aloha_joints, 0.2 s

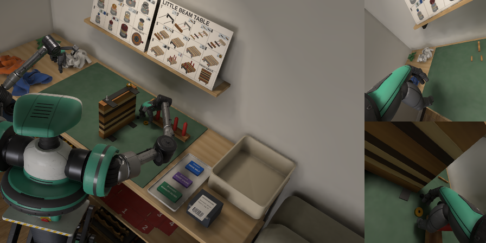R joints 83 42 -71 62 98 -60 -38, 664 -232 872, 0 1 -100, 64 77 0, 44, tips 15 17 124, 23 76 125, 6 76 125, -10 40 66, -22 39 59. L joints 94 34 -49 86 47 -106 48, 615 206 1125, 1 0 -100, -96 -29 0, 40, tips 15 -19 125, 23 -74 125, 6 -75 125, -10 -40 66, -22 -39 60. Torso joints 210. Base. Camera -799 -521 2232, 74 5 -67, 19 -97 14
[1.647, 0.595, -0.850, 1.508, 0.823, -1.854, 0.842, 0.42, 0.015, -0.019, 0.125, 0.023, -0.074, 0.125, 0.006, -0.075, 0.125, -0.010, -0.040, 0.066, -0.022, -0.039, 0.060, 1.455, 0.730, -1.246, 1.075, 1.708, -1.052, -0.662, 0.46, 0.015, 0.017, 0.124, 0.023, 0.076, 0.125, 0.006, 0.076, 0.125, -0.010, 0.040, 0.066, -0.022, 0.039, 0.059, 0.210, 0.000, 0.000, 0.000]

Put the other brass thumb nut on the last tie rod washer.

[1.647, 0.595, -0.850, 1.508, 0.823, -1.854, 0.842, 0.42, 0.016, -0.020, 0.125, 0.023, -0.074, 0.125, 0.006, -0.075, 0.125, -0.010, -0.040, 0.066, -0.021, -0.039, 0.060, 1.446, 0.726, -1.244, 1.069, 1.708, -1.044, -0.669, 0.45, 0.015, 0.018, 0.124, 0.023, 0.076, 0.125, 0.006, 0.076, 0.125, -0.010, 0.041, 0.066, -0.021, 0.039, 0.059, 0.210, 0.000, 0.000, 0.000]
